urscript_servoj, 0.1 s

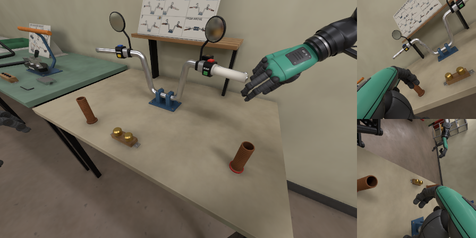R joints 104 73 -67 95 128 -83 -89, 520 -280 244, 43 15 -89, -30 95 1, 64, tips 15 7 124, 24 86 125, 7 86 125, -10 40 66, -22 39 59. L joints 91 127 -76 139 117 -23 -21, 422 349 186, 43 -17 -89, -83 31 -46, 66, tips 15 -6 124, 23 -87 126, 7 -87 125, -10 -41 66, -22 -39 59. Torso joints 157. Base. Head -6 26. Camera 197 -9 426, 76 -9 -64, -10 -100 2
servoj([1.8140, 1.2804, -1.1781, 1.6665, 2.2273, -1.4505, -1.5501]) # right
rq_move(86) # right
set_thumb([0.015, 0.007, 0.124]) # right
set_index([0.024, 0.086, 0.125]) # right
set_middle([0.007, 0.086, 0.125]) # right
set_ring([-0.010, 0.040, 0.066]) # right
set_little([-0.022, 0.039, 0.059]) # right
servoj([1.5933, 2.2192, -1.3312, 2.4275, 2.0350, -0.4082, -0.3608]) # left
rq_move(80) # left
set_thumb([0.015, -0.006, 0.124]) # left
set_index([0.023, -0.087, 0.126]) # left
set_middle([0.007, -0.087, 0.125]) # left
set_ring([-0.010, -0.041, 0.066]) # left
set_little([-0.022, -0.039, 0.059]) # left
set_torso([0.157])
set_base([0.000, 0.000, 0.0000])
set_head([-0.0997, 0.4513])

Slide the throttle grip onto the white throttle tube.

servoj([1.8019, 1.2608, -1.1960, 1.6448, 2.2476, -1.4614, -1.3452]) # right
rq_move(87) # right
set_little([-0.021, 0.039, 0.059]) # right
set_ring([-0.010, -0.041, 0.067]) # left
set_base([0.000, 0.000, -0.0002])
set_head([-0.0973, 0.4513])
